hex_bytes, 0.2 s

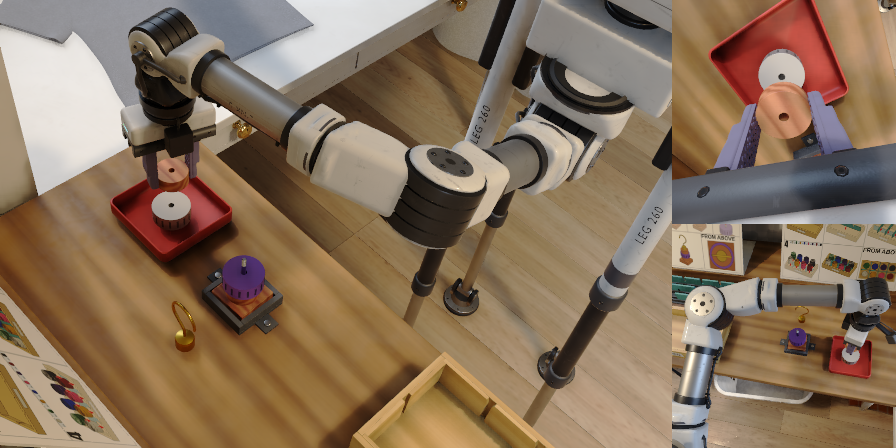R -128 840 754, 0 100 0, 88 0 48, 44. Base. Camera 1784, 9 77 63, 99 -12 0

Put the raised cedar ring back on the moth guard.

63C84D6E3800800800B12800800800
